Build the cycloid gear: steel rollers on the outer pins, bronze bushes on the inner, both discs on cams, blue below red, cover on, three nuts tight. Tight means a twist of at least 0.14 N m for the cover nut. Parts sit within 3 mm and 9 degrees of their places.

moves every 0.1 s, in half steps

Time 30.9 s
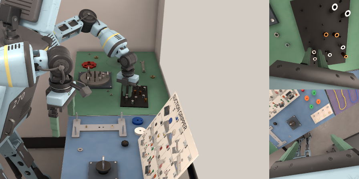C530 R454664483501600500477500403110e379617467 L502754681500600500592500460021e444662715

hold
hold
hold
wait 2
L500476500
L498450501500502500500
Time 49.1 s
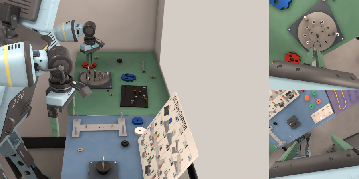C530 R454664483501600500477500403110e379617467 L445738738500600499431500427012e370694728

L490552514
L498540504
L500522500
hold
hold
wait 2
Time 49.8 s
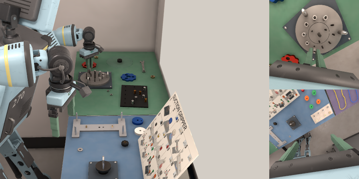C530 R454664483501600500477500403110e379617467 L444745739500600500431500427012e368696727

L502508499
L502518499
L500522500
L500522500
L500522500
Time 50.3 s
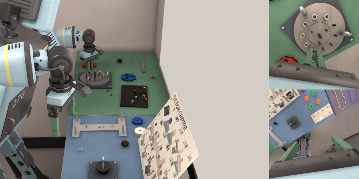C530 R454664483501600500477500403110e379617467 L444749739500600500431500427011e368697727

L500520500
hold
hold
hold
L499504498500502500514
L499504498500502500506
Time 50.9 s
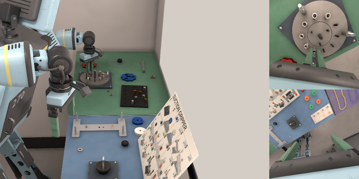C530 R454664483501600500477500403110e379617467 L444751739500600500431500428015e368697726

hold
hold
hold
hold
L500476500
L503450501500500500503
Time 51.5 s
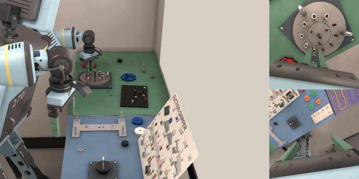C530 R454664483501600500477500403110e379617467 L444748739500600500431500428017e368697726

L511432495
L524428489
L552450478
L578478466
L594494460e585468521
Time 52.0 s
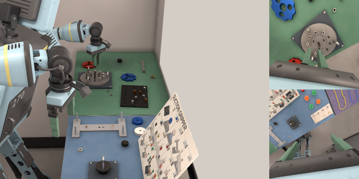C530 R454664483501600500477500403110e379617467 L458735733500600500431500428020e379693730

L597498458e587460517
L596500457e595458510
L596502457e593454504
L597502458
L597502458
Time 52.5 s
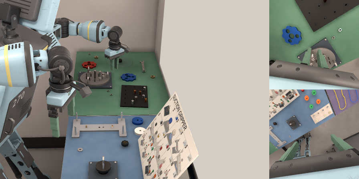C530 R454665483501600500477500403110e379617467 L484735722499600500431500428020e406680732

L597498458499500498500
L597500458
L597502458
L597502458
L595506459
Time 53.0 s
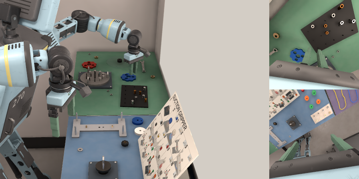C530 R454664483501600500477500403110e379617467 L511735710499600500431500428020e434666722

L591516460
L574542466
L552564478e561514443
L527560490e539510460
L509542499e520508480
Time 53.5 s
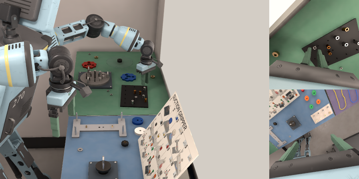C530 R454664483501600500477500403110e379617467 L527747703500600500431500428020e454666706

L499522503e506504494
hold
hold
hold
L498510497
L496520493
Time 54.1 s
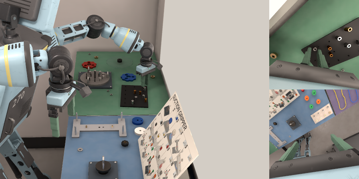C530 R454664483501600500477500403110e379617467 L526750703500600500431500428020e455666705

L497522495
L499520498
hold
L500504500
hold
L500500500500500500479
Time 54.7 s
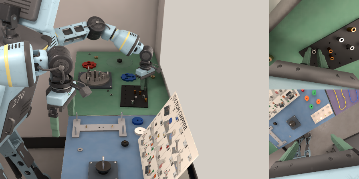C530 R454664483501600500477500403110e379617467 L526754703500600500431500428020e455668704

hold
hold
hold
hold
hold
L498478501
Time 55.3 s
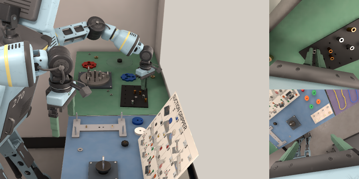C530 R454664483501600500477500403110e379617467 L526754703500600500431500428011e455668704

L495454503
L479436509e471460526
L458430516
L434444524
L417470530
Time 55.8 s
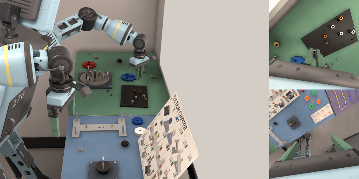C530 R454664483501600500477500403110e379617467 L515738707501600500431501428011e444659714

L408490531
L406496532
L405500533
L404500532
L406500532e398610526
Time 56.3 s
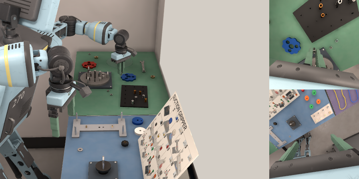C530 R454664483501600500477500403110e379617467 L489737715501600499431500428011e416676730

L408500534e404598510
L404500536
L403500535
L403502535e410548490
L403500535e407510494
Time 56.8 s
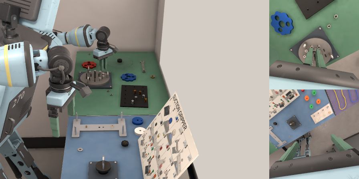C530 R454664483501600500477500403110e379617467 L463737724501600500431500428011e390698730

L404500536e401484495
L406502535e407484489
L415512531e414496482
L431524526e435510478
L459532515
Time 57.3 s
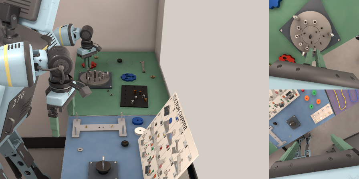C530 R454664483501600500477500403110e379617467 L441741732500600499431500428011e366697726

L483534506
L497520502
L500506500
hold
hold
L500510500
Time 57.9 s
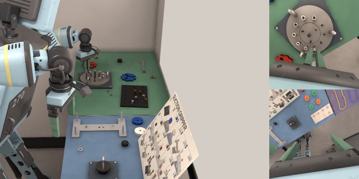C530 R454664483501600500477500403110e379617467 L440745732500600500431500428011e364699725

L500518500
L500522500
L500522500
L500522500
L500518500
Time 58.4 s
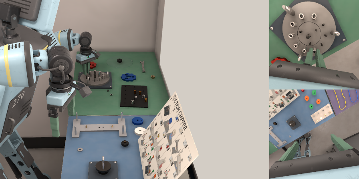C530 R454664483501600500477500403110e379617467 L440751732500600500431500428011e363700724

L500510500
hold
hold
L500504500500500500514
L500504500500500500507
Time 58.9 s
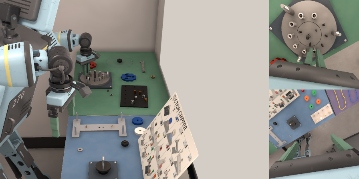C530 R454665483501600500477500403110e379617467 L440752732500600500431500428017e363700724

hold
hold
hold
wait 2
L500478500
L505456497500500500503
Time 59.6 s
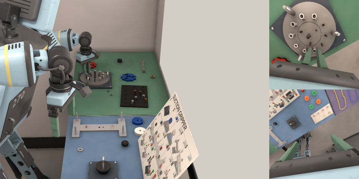C530 R454664483501600500477500403110e379617467 L440749732500600500431500428018e363700724

L521446484
L540450469
L560470453
L574492442
L580500440e585472524
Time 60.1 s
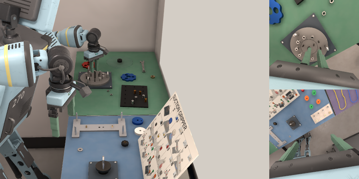C530 R454664483501600500477500403110e379617467 L455740721500600500431500428021e377696729

L580500440e590464520
L579500439e591460515
L578500437
L581500438
L581502438
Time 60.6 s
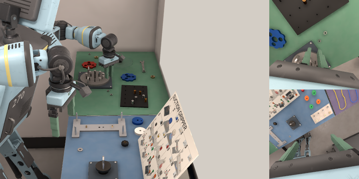C530 R454664483501600500477500403110e379617467 L477740704499600501431500428021e403684732

L579502439
L579500439
L579500439
L581500438e597442451
Re500502500 L581502438e593458444
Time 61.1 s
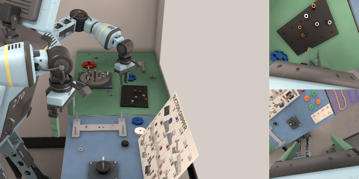C530 R454665483501600500477500403110e379617467 L499740687499600501431500428021e432665723

L578504440e587472439
L570518447
L555536457
L534540475
L513534491
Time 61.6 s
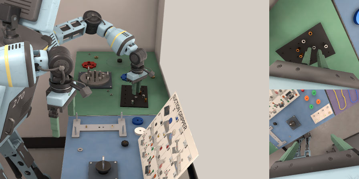C530 R454665483501600500477500403110e379617467 L514746676499600501431500428021e451662708

L501520502499500498500
L498506501
hold
hold
L500512500
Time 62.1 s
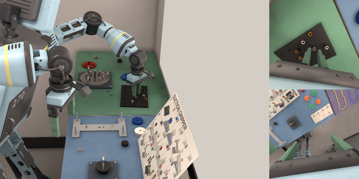C530 R454664483501600500477500403110e379617467 L514749676500600500431500428021e452663708

L500522500
L498526501
L500522500
L500512500
hold
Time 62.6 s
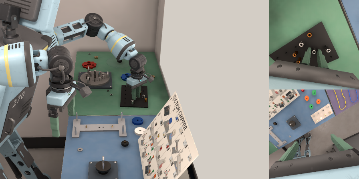C530 R454664483501600500477500403110e379617467 L514754676500600500431500428021e453664707

hold
L500500500500500500479
hold
hold
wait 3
L498476501
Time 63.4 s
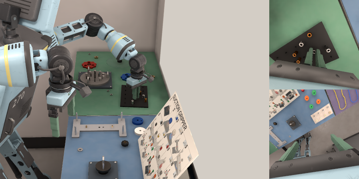C530 R454664483501600500477500403110e379617467 L514754676500600500431500428011e453664707

L493450504
L477430515
L456428531
L434448545
L419474555
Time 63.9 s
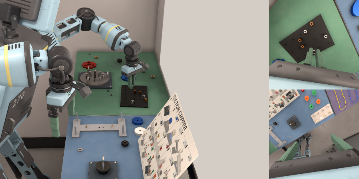C530 R454664483501600500477500403110e379617467 L505738682501600500431501428011e440661718

L413490557
L411498558
L411500558
L410502559
L411502561e391590516
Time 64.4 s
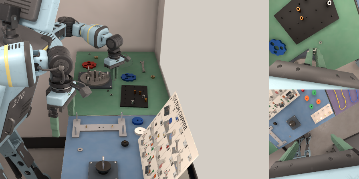C530 R454664483501600500477500403110e379617467 L481737698501600500431500428011e411680731

L411500561e391578504
L409500562
L409502562
L411502561e400526486
L412502560e397494488
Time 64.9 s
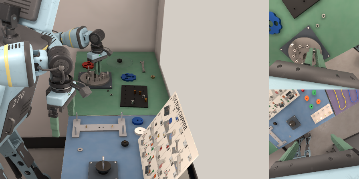C530 R454665483501600500477500403110e379617467 L456737714501600499431500428011e382697729

L417510556e406488485
L429522549e420494480
L455532529e450506482
L482534512
L497524502
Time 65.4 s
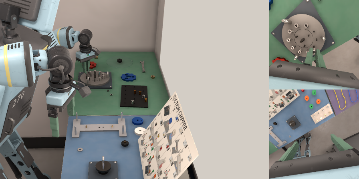C530 R454665483501600500477500403110e379617467 L441744724500600499431500428011e364697725

hold
L500500500
hold
L500502500
L500510500
L498516501
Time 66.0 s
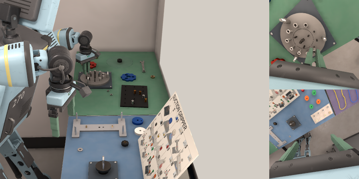C530 R454664483501600500477500403110e379617467 L441746724500600500431500428011e364697725

L498520501
L500522500
L500522500
L500518500
L500510500
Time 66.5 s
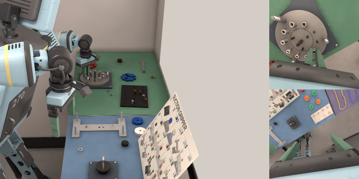C530 R454664483501600500477500403110e379617467 L441751724500600500431500428011e364698725

hold
hold
L500502500500500500514
L500502500500500500507
hold
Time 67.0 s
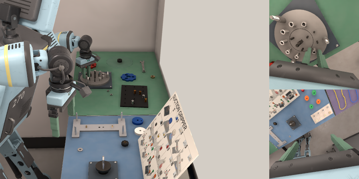C530 R454664483501600500477500403110e379617467 L441752724500600500431500428018e363698724

hold
hold
hold
L500478500
L503456498500500500503
L520446482
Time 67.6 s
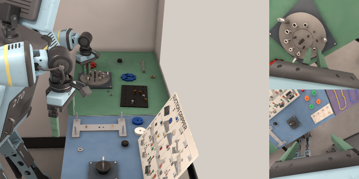C530 R454664483501600500477500403110e379617467 L442746724500600500431500428021e364698725

L539450468
L555470452
L567490442
L576500436e587470524
L576502436e594460520
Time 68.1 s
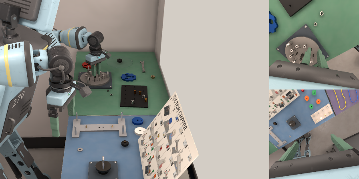C530 R454664483501600500477500403110e379616467 L457740711500600500431500428021e382693731

L574502435
L574500435
L574500435
L574500435
L574500435
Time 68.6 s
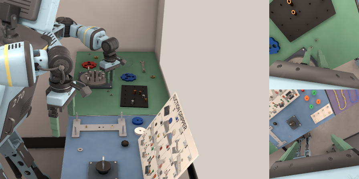C530 R454664483501600500477500403110e379616467 L477740693500600501431500428021e411678731

L574500435
L574502435e600440456
L574502435e595456448
L574502435
L574502438
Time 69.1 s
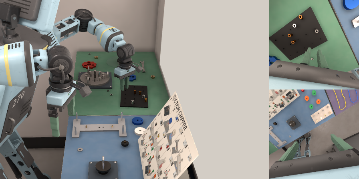C530 R454664483501600500477500403110e379616467 L498740675500600501431500427021e439663719

L565518446
L551534454
L530540473
L512534492
L501520502
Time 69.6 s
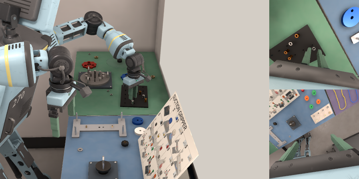C530 R454665483501600500477500403110e379616467 L510748665500600501431500427021e453662706

hold
hold
hold
L500512500
L500524500498500501500
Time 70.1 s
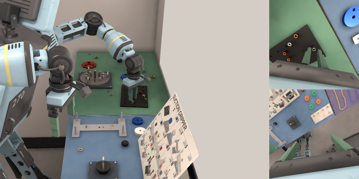C530 R454664483501600500477500403110e379616467 L510750665500600500431500428021e453662706

L498526501e507504493
L500522500e508496490
hold
L500502500
hold
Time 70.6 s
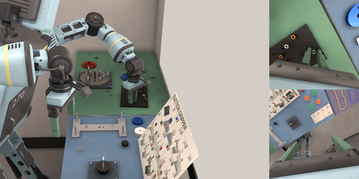C530 R454664483501600500477500403110e379616467 L510754665500600500431500428021e454663705

L500500500500500500479
L500500500
hold
hold
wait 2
L498478501
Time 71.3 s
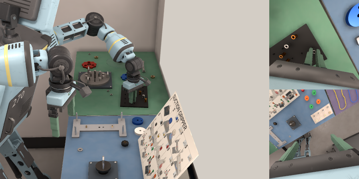C530 R454664483501600500477500403110e379616467 L510754665500600500431500428011e454663705

L498454504500498500500
L488430510500490500500
L475418521500482500500
L457428537500468500500
L440448551501456502500
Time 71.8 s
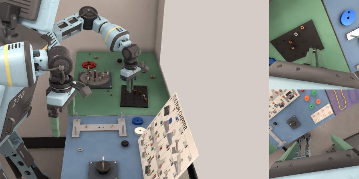C530 R454664483501600500477500403110e379616467 L504736670501600500442500418011e444657713

L429472560501450502500
L424488564501448502500
L423496565501446502500
L423500565501444502500
L423502565500444500500
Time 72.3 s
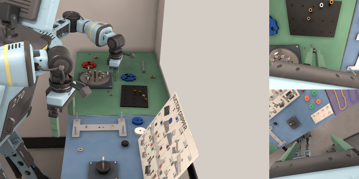C530 R454664483501600500477500403110e379616467 L483732687500600500489500401011e419672729

L423500565500444500500e398602519
L421500566501444502500
L422500567501444502500
L424500566501444502500e408556491
L421502566501444502500e406520492
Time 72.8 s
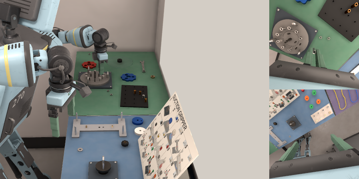C530 R454664483501600500477500403110e379617467 L462733705501600499540499408011e391696731

L423504565501446502500e403494494
L429510560501452502500e412488490
L450532544501464502500
L473550525503480501500
L488552510503492501500
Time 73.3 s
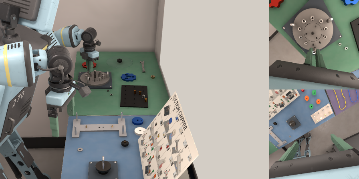C530 R454664483501600500477500403110e379616467 L447739718500600500572500430011e371696728

L498538504500498500500
L498520501
hold
L500500500
hold
hold
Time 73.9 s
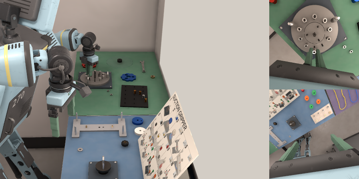C530 R454664483501600500477500403110e379616467 L446745718500600500572500431011e370697727

hold
L502510499
L502520499
L500522500
L498522501
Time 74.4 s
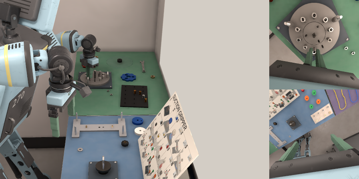C530 R454664483501600500477500403110e379616467 L446749718500600500572500431011e370698727

L499522498
L500518500
L500510500
hold
hold
L500504500500500500515
